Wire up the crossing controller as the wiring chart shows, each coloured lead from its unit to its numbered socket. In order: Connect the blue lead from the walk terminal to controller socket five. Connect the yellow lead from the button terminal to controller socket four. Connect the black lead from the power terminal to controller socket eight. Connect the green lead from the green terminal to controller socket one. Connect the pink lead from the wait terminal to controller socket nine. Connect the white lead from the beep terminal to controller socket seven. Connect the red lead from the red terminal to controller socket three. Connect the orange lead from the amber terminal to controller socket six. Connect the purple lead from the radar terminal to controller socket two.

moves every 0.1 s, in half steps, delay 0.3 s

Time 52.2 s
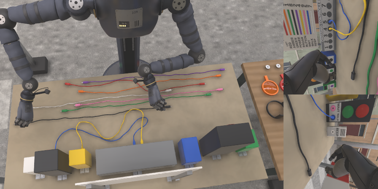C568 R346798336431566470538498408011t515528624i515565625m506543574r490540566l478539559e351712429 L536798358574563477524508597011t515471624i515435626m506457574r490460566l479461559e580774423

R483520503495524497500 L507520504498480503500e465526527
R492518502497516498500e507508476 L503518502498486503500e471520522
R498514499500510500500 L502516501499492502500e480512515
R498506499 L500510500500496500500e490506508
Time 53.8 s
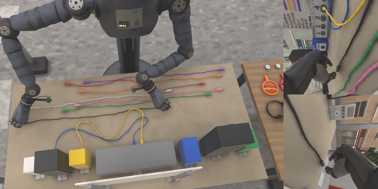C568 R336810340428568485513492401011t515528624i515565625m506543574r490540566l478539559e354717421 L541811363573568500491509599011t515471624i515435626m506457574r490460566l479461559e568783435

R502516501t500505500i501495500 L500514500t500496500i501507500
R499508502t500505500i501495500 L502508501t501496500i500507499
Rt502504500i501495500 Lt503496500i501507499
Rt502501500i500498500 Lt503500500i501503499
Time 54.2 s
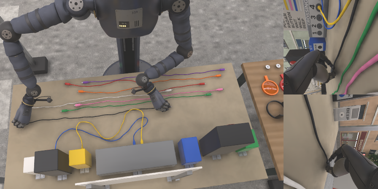C568 R336816340429568483516491402005t514532624i515562625m506543574r490540566l478539559e355719419 L541816363573568500491509599006t513469624i516439626m506457574r490460566l479461559e567784436

Rt503509497i501490496m500500499r500500499l501500499 Lt504492498i502510497m500500499r500500499l500500499
Rt504518493i503482492m500500497r500500497l501500497 L503504499t504482494i503518493m500500497r500500497l500500497
R501500498t505524490i504477489 L503500499t505475491i504524489l501500497
R507484497i504478491m500500497r500500497 L503486499t505477491m500500497r500500497
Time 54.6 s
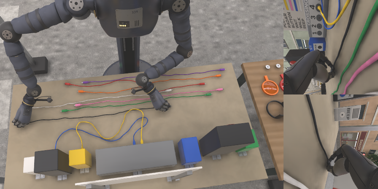C568 R336816340429568483516491402002t513534625i516560626m506543574r490540566l478539559e355720418 L541816363573568500491509599003t512468624i516442626m506457574r490460566l479461559e567784436

R513466499500496500500i503478490m500500497r500500497l500500498 L503470499500502500500t504480493i503521491m500500497r500500497l501499498
R522458500501486503500t505518493i500481492m500500497l500501498 L504464498501510498500t504487496i501514495m500500497l501499498
R535460502502476504500t506511497i500487496m500500497r500500497l501501498 L504466498502520497500t504490497i498511496m500500497r500500497l500500498
R554460498502470504500t506509498i500490497m500500497r500500497l500501498 L505468496502526497500t507490498i495510496m500500497r500500497l500500498
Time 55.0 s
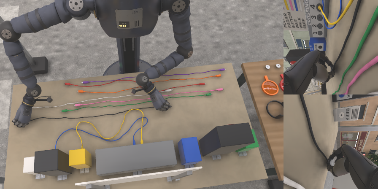C568 R337814340429568482516492402000t512537623i519558625m506543570r490540563l479539556e355719419 L541814363573568500492509599001t513466624i518444626m506457571r490460563l479461556e568784436

R572462497502466504500m500500497l500501498 L509468494503530495500m500500497l500500498
R587466496501464506500t503511497m500500497r500501497l500500498 L512470489500532493500i500511496m500500497r500499497l500499498
R597472495501466506500m500500497l500501498 L513474487498532492500t502488496m500500497l500499498e556472499
R601478493501468506500m500501498 L514478486498532492500
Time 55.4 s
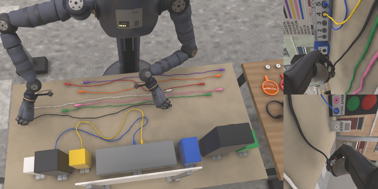C568 R347805339432567470535494406001t514535624i516558626m507544567r490540559l479541553e352714426 L542807362574566489508507599002t514467624i517444626m506456567r490460559l479460554e573782436

R600482490499468504500r499501499 L517482482498532492500
R602488491499470504500m500501499 L518486481497532493500t500488496m500499498r499499499l500499499
R602490491502472504500r499501499 L519488479497534493500
R603492490502474504500 L521490476497534493500
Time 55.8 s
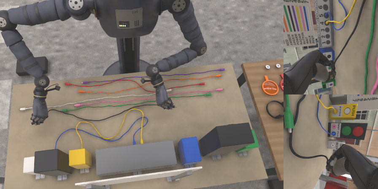C568 R368799337439564454558497418001t515535624i516558625m507544564r490541557l478542551e352713428 L545801358573561470532507594002t516467624i516444626m506456564r490459557l479459551e585776436

R603494487501474503500e513514458 L522492474499532494500r500498499
R603498487502472504500e516514455 L523498472502532497500
R601498486502472504500e519512450 L523500470505534496500t500488496
R601502486503474502500t501511496r500501499 L523502470507532497500t500485495i502513495
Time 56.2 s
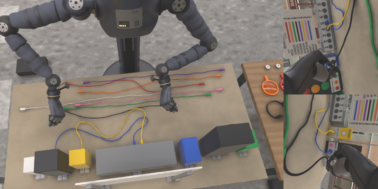C568 R388797335446563443572499431002t515535624i516558625m507545563r490542556l478542551e353715423 L549798353568557453553506585003t515467624i516444626m506455563r490458556l478458551e597767438

R602502484503474502500 L521502468509532497500t501483494i503515494
R600504483505472503500 L521506468509532497500t501481494i503518493
R599506482504472505500 L519508467511532498500t503479492i504520491
R598508479504470505500e545510434 L521508466512532496500t503476491i504522490
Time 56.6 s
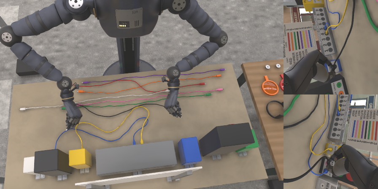C568 R414797331459562434586503449002t514535624i516558625m507545563r490542556l478542551e357718412 L553798345555557439574501567002t514467624i516444626m506455563r490457556l478458551e608757437

R599510478505470503500e548502431 L519510465512532496500i504523489
R597512471505468503500e553496432 L518512466511532498500
R590516469505466503500 L516512465509532497500
R579516469504466505500t502513496i502488495 L513514466509530497500
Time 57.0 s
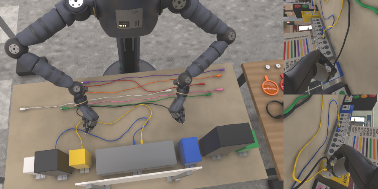C568 R437799326472563428595507470002t514535624i516558625m507545563r490543556l478542551e366721398 L557800337541561432588493547002t513466624i516444625m506455562r490457556l478458551e614746434

R566516467504466505500t502516495i502485494 L510514468507528497500t506476491i502522490
R546516468504470505500t502518494i503483493 L506514473507524497500
R531514472503478502500t503520492i503481492 L508512477504518498500t507483494i501515494
R518514476502488501500t503518494i503484494 L508508477501510498500t507485495i502513495
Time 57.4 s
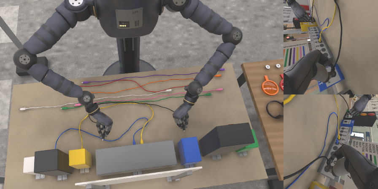C568 R457802319489565425599512495002t514535624i516558625m507545563r490543556l478542551e378721384 L560803329526565428596488524001t510466624i519445625m506455562r490457556l478458551e616735425

R509512479500496500500t503511497i502491497 L505510482t506489497i502510497
R505508489t503510497 L501506488
Lt502489496
L499500502t500489497
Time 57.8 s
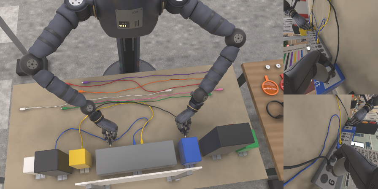C568 R463806313498566425599514509001t513535624i516558625m507545563r490543556l478542551e386720377 L562806324519566427598486513002t514466624i516444626m506455562r490457556l478458551e614725415

hold
hold
hold
R499502494500506500500 L499500494
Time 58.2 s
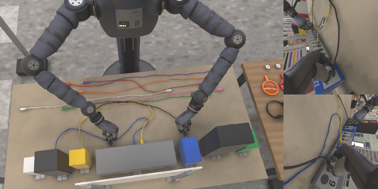C568 R464806312498566425599514509002t513535624i517558625m507545563r490543556l478542551e388721376 L562807323519566427598486513002t515466624i517443626m506455562r490457556l478458551e613725413

R499502490500512500500 L499500487
R502502489 L498498484
R501500488 L499500487
R501500488 L502500489
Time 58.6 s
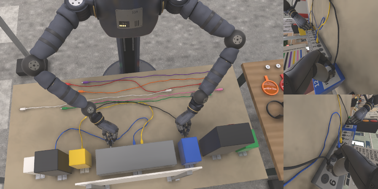C568 R464807311496566425599513506002t513535624i517558625m507545563r490543556l478542551e388721376 L562807322519566427598486513002t514466624i517443626m506455562r490457556l478458551e613725413

R501498488 L502498489
R499500487 L503498488t501488496i502513495
R499500487t503512496i501489496 L504500486t501486495i502516494
Rt503514495i501487495 Lt500483494i502518493
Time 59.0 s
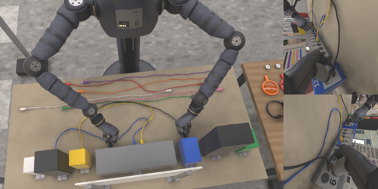C568 R464807309494566425599513504001t513535624i517558625m507545563r490543556l478542551e390721375 L561807319519566427598486513002t514466624i517443626m506455562r490457556l478458551e611723410

R499500490t503517494i502485494 L502500489t500481493i502520491
Rt504519493i503483493 Lt501479492i504522490
Rt504521492i503481492 Lt501477491i504524489
Rt504524491i503479491
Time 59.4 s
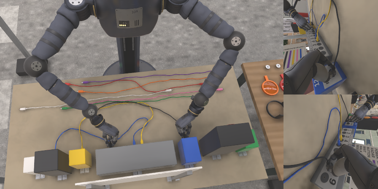C568 R464807308494566425599513504001t514535624i516558625m507545563r490543556l478542551e390721375 L562807319519566427598486513002t515466624i516443626m506455562r490457556l478458551e610722408

R498502492
R497502486 L503502488
R498502482 L502502487
R497502479497502501500 L501502484
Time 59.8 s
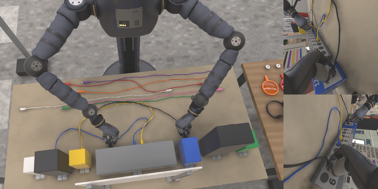C568 R464807308494566425599513504001t514535624i516557625m507545563r490543556l478542551e390721375 L562806319519566427598486513001t515466624i518444626m506455562r490457556l478458551e610722408

R496502478 L502502482
R496502481
hold
hold
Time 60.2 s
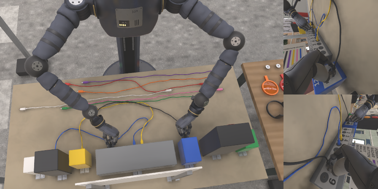C568 R464807307494566425599513504001t514536624i516558625m507545563r490543556l478542551e391722374 L562807318519566428598486513001t515466624i519444626m506455562r490457556l478458551e610722407

R498502489 L501500491
R499500494t502518494i502484494 L501500496t501483494i501519492
R501500496t501506498i501494498 L501502496t501494498i500506498
R499500494500500500500t500499500i500501500 Lt500501500i499499500
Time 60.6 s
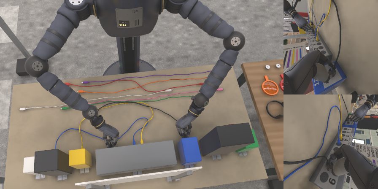C568 R464807306494566425599513504001t514536624i516558625m507545563r490543556l478542551e391722374 L562806318519566428598486513001t515466624i519444626m506455562r490457556l478458551e610721407

Rt500498500i500502500 Lt500502500i498498500
Rt500497500i499503500 Lt500503500i499497500
Rt500496500i500503500 Lt500504500i499496500
Ri500503500 Lt500505500i497493499m500501505r500502504l500502504
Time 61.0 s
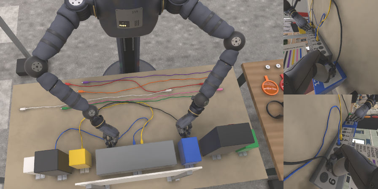C568 R464807306494566425599514504003t514534624i516559625m507545563r490543556l478542551e391722374 L562806318519566427598486513003t515467624i519442626m506455562r490457556l478458551e611722408

Li497495499m500501506l500501503
Rt501498500m500500502r500499502l500499501 Lt501500500m500500506r500502507l501502506
Rm500499506r500498506l501498505 Li498499500m500500506r500500504l501501503
Ri499501500r500499504l500498504 Lm500500505r500500504l500500502
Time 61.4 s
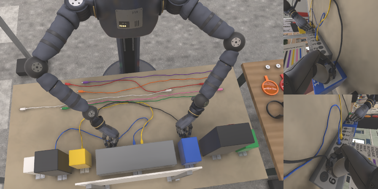C568 R464807306494566425599514504009t514530624i516563625m507545563r490543556l478542551e391722374 L562807317519566427598486513010t514472624i518437626m506456565r490458558l478459552e610722408

Rr500499507l501498504 Lm500501504r500500502l500500502
Rm500498504l500499504 Lm500500502r500500502l501501502
Rm500499504r500499505 Lm500500502r500500502l501501503
Rr500500502l500500503
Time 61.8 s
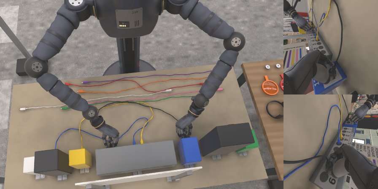C568 R464807306494566425599514504010t515529624i516564625m507544568r490541560l478540555e391722374 L562807318519566427598486513011t515471624i515435625m506457572r490459563l478460556e610722408

R501500503m500500502r500500501 L501500503r500501501
R498500513502496501500m499501502 L498502513
R496502524504492501500 L499504523502502501500
R497500527503490499500 L500504524
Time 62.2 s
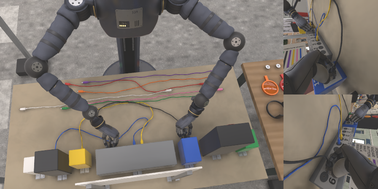C568 R464807306494566425599514504010t515529624i515565625m507542572r490540566l478539559e391722374 L562807318519566427598486513010t515471624i515435625m506457574r490459565l479461559e610722408

R497502522503492499500m500501501 L501502520503502499500
R499502512 L499504512
R501500503500498500500
L500500500
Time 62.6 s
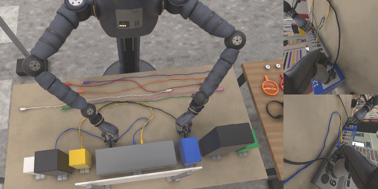C568 R464807311498567426599514510010t515529624i515565625m506543573r490540566l478539559e389720375 L562808322518567428598486512010t515471624i515435625m506457574r490460566l479461559e612723411

Rt500504500i500496500 Lt500497500i500504500
Rt500503499i500497499 Li500505500
Rt501508498i501492498m500500498r500500498l501501498
Rt501500500i500499500m500500501r500500501l501500500 Li501503499
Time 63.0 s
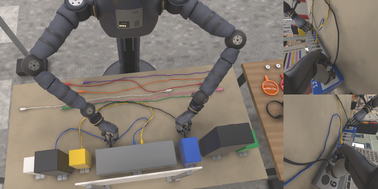C568 R464807311499568426598513511010t515529624i515565625m506544574r490540566l478539559e388720376 L562808323518567428598486511010t515471624i515435625m506457574r490460566l479461559e612722411

Rt501504499i501495499m500500499r500500499l500500499 Lt500494499i501507498m500500498r500500498l500499499
Rt500508498i501492498m500500497r500500497l500500498 Lt500501500i500501500m500499500r500500501l500499500
Rt500498501i500501501m500500501r500500501l500500501 Lt500496499i500505499m500500499r500500499l500500499
Rt500501500i500499500m500500501r500500501l500500501 Lt499501501i499496501m500500501r500500501l500500501
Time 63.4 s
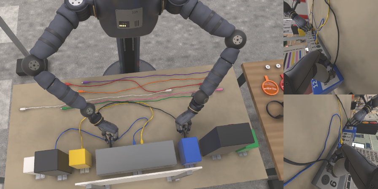C568 R464807312499568426598513511003t516534623i516560624m506544574r490540565l479539559e388720376 L562808323518567428598486511005t515468624i516440625m506457574r490460566l479461559e612722411

Rt500507498i501493498m500500498r500501498l500501499 Lt500497499i500502499l500501500
Rt499498501i499503501m500500501r500500501l500500501 Lt500502501i500496501l500500501
Rt499496502i499504502 Lt500498501i500502501
Rt500501500i500499500m500500502r500500502l501499501 Lt500498501
Rt501510497i502490497m500500497r500500498l501500498 Lt500496500i500504500
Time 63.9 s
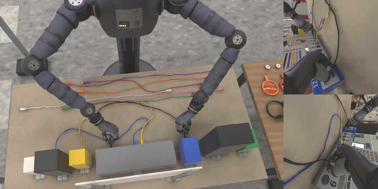C568 R464807312499568426598513511000t516537623i516555624m506544573r490540565l478539558e388720376 L562808323518567428598486511001t515466624i516442625m506457574r490460566l479461559e612722411

Rt502516495i503485495r500500497 Lt500494500i501506500
Rt500498501i500502501m500500501r500500501l500500501 Lt500499500
R500500500t500503499i500498499m500500502r500500501l500500501 Lt500495498i501506498l501500499
Rt501510497i501492497m500500499r500501498l500501499 Lt501487496i502514495m500500497r500500497l501500497
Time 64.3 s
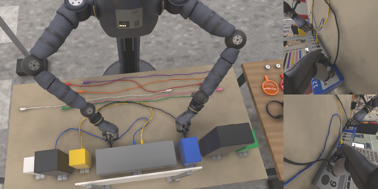C568 R464807312499568426598513511000t516537623i516555624m506544573r490540565l479539559e388720376 L562808323518567428598486511000t515464625i516444626m506457574r490460566l478461560e612722411

Rt501514495i502487495m500500497r500500497l501500497 Lt501482494i502516493
Rm500500497r500500497l501500497 Li503516494m500500497r500500497
Rm500500497r500500497l501501498 Lt501483495m500500497r500500497l501500497
Rm500500497l500500498 Lm500500497r500500497
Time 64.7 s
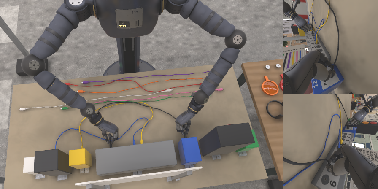C568 R464807311499568426598513511000t516537623i517555624m506543573r490540564l479539558e388720376 L562808323518567428598486511000t515463625i516446626m506457574r490460565l479461559e612722411

R499500497m500500497r500500497l500500498 L499498497m500500497
R498498496m500500497r500501497l500500498 L501496496t501484494m500500497r500500497l500500498
R497498493m500500497l500501498 L501494491
R498498489 L502496487t501483494i502519493m500500497r500499497l500500498
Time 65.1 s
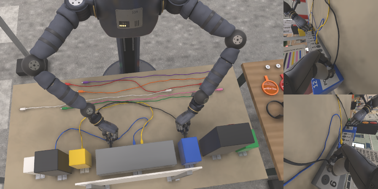C568 R464807311499568426598513511000t516538623i517554624m506544569r490541561l479540555e388720376 L562808323518567428598486511000t515461625i517446626m506456570r490460562l479461556e612722411

R498498484m500500497r500501498l500501498 L503498481m500500497l500499498
R497498476 L504500476
R497498469 L503500473i492514494m500499498r499499499
R497498462m500501499r499501499l500501499 L502498468l500499499
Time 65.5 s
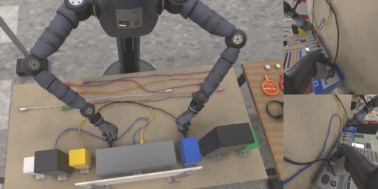C568 R464807311499568426598513512000t516538623i517554624m506544565r490541558l479540552e389720376 L562807323518568428598486511000t517461625i521446627m506456566r491460558l479461553e612721410

R496500459 L503498463i493515493r499499499
R495502461 L501498467i499517493r500498499
R497504479 L501496481l500499500
R499504494 L500496493
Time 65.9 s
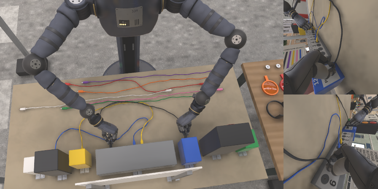C568 R464807311500568427598513512000t518538623i517554625m507544563r490542556l478541551e390719375 L563807321518568429598486511000t518461625i523448626m506456563r490459557l479460552e610719406

R498504496 L499496494
R499502494
hold
hold
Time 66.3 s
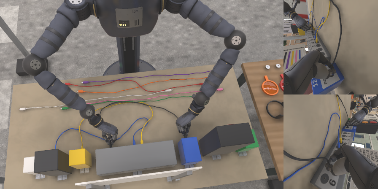C568 R464807310500568427598513512000t519538623i517555625m507545563r490543556l478542551e389719375 L562808321518568429598486511000t517461625i517449626m506455563r490457556l478458551e611720407

R499500494 L499498494t500485494i502513494
R500500500t498512496 L499500497t499495497i500503498m500501505r500502503l500500502
Rt498507498i501493497m500500502r500499502l500499501 Lt499506499i499491500m500499507r500501505l501503505
Rt497498500i499503500m500499508r500499503l501498505 Lt498511500i498486500m500501510r500502506l501502504
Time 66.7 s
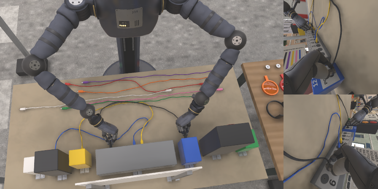C568 R464807310499568427598513512000t519538623i517555625m507545563r490543556l478542551e389720375 L562807321518568429598486511000t517461625i517449626m506455563r490457556l478458551e611720408

Rt497492501i498509501m500499507r500498508l501498508 Lt498512500i498485500l500501503
Rt497491501i498510501m500499509r500499505l501498507 Lt498510500r500500502l500500502
Rt498492501 Lt500503500i500497500r500500502
Rt499497500r500500502l500500502 L502500501t500499500r500500502l500500502
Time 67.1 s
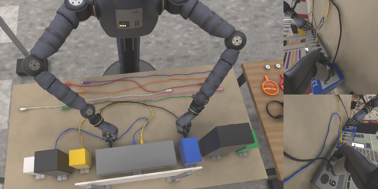C568 R464807310499568426598514511000t518538624i517555625m507545564r490542557l478541551e389720375 L562808321518568429598486511000t516463624i516446625m506456568r490459560l478460554e611721409

Rt500499500i500501500 Li500501500r500500502
Rr500500502 Lr500500502l500500502
Rr500500502
Ll501500501
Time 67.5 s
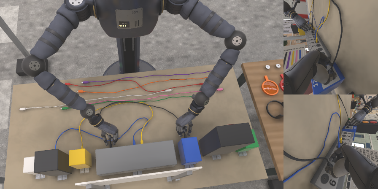C568 R464807310499568426598513511010t515529625i515565626m507543574r490541563l479539559e389720375 L562807321518567428598486511013t515473624i515434625m507457574r490459563l478460557e611721409

hold
Ll501501501
hold
L500498500
L498496499
L499494497
L498496499
L498498499
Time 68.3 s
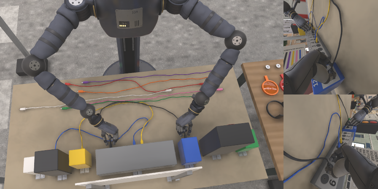C568 R464807310499568426598513511011t515528624i515565626m507543574r490541566l478539560e389720375 L562807321518567428598486511011t515471624i515434625m507457574r490459566l479461560e611720409

hold
hold
hold
L499500504
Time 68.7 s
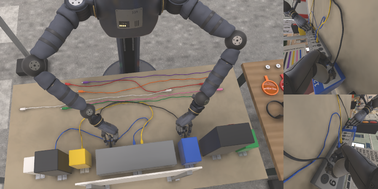C568 R464807310499568426598513511011t515528624i515565626m507543574r490541566l478539560e389720375 L562807321518567428598486511011t515471624i515434625m507457574r490459566l479461560e611720408

L499500509
L499500509
L499502509
hold
hold
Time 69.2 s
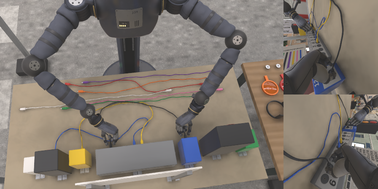C568 R464807310499568426598513511011t515528624i515565626m507543574r490541566l478539560e389720375 L562807322518567428598486511011t515471624i515434625m507457574r490459566l479461560e612720409

hold
Lt500496500i500503500
hold
Lt500496500i500503500
Lt501500500i500499500
Lt501496499i501504499m500500499l500500499
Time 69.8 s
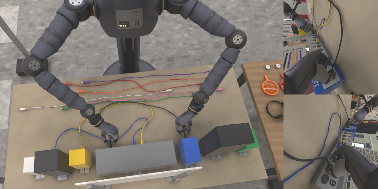C568 R464807310499568426598513511011t515528624i515565626m507543574r490541566l478539560e389720375 L562807322518567428598486511010t515471624i515435625m507457574r490459566l479461560e612721410

Lt500499500i500502500m500500501
Lt500497499m499500500
Lt500493498i500506498m500500498r500500498l500499498
Lt500501501i500501501m500499500r500500501l500500501
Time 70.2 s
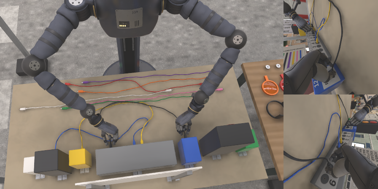C568 R464807310499568426598513511011t515528624i515565626m507543574r490541566l478539560e389720375 L562807322518567428598486511004t516466624i516438625m507457573r490459566l479461560e612721410

Lt500498500i500503500r500501500l500500501
Lt500495499i501505499m500500498r500500498l500500498
Lt501486495i502513495l501500497
Lt500503501i500501501m500500501r500500501l500500501
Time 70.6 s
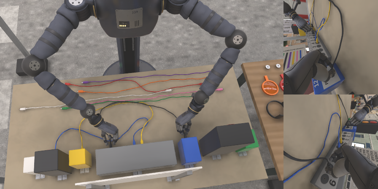C568 R464807310499568426598513511011t515528624i515565626m507543574r490541566l478539560e389720375 L562807322518567428598486511000t515464624i516441625m506456573r490459565l479461559e612721410

Lt500499500i500501500m500500502l500500502
Lt500493498i501507498m500500499r499500500l500499500
Lt501486496i502513495m500500497r500500497l501500497
Ll501499497
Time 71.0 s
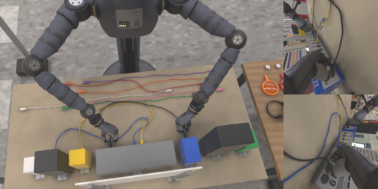C568 R464807310499568426598513511011t515528624i515565626m507543574r490541566l478539560e389720375 L562807322518567428598486511000t516463624i516444625m506456572r490460564l479461558e612721410

Lm500500497r500500497l501499498
Lt501487495m500500497r500500497l500500498
L499500497i502513495m500500497l500500498
L501500496m500500497r500500497l500500498
